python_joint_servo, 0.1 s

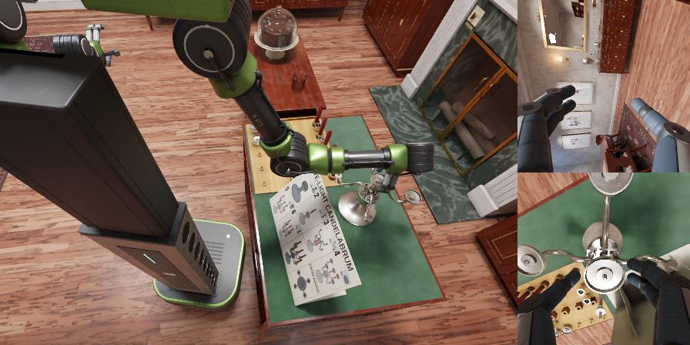R joints 86 20 80 39 -94 103, 179 -731 1027, -2 2 -100, -100 7 2, 66, tips 0 -42 145, 12 41 146, -12 41 147. L joints 14 -19 140 0 -81 0, 501 325 1233, 95 24 -18, -17 -4 -98, 80, tips 0 49 146, 12 -48 147, -12 -48 147. Torso joints 824. Base. Camera -347 -345 1817, 53 5 -85, 12 -99 2
right.servo_j([1.508, 0.353, 1.403, 0.676, -1.645, 1.797])
right.gripper.move(0.066)
right.move_thumb(0.000, -0.042, 0.145)
right.move_index(0.012, 0.041, 0.146)
right.move_middle(-0.012, 0.041, 0.147)
left.servo_j([0.244, -0.334, 2.442, -0.005, -1.415, 0.001])
left.gripper.move(0.080)
left.move_thumb(0.000, 0.049, 0.146)
left.move_index(0.012, -0.048, 0.147)
left.move_middle(-0.012, -0.048, 0.147)
torso.move(0.824)
base.move(0.000, 0.000, 0.000)

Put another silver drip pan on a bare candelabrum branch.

right.servo_j([1.501, 0.363, 1.497, 0.683, -1.728, 1.862])
right.gripper.move(0.072)
right.move_thumb(0.000, -0.045, 0.145)
right.move_index(0.012, 0.044, 0.146)
right.move_middle(-0.012, 0.044, 0.147)
left.servo_j([0.246, -0.334, 2.442, -0.004, -1.415, 0.000])
left.move_index(0.012, -0.048, 0.146)
left.move_middle(-0.012, -0.048, 0.146)
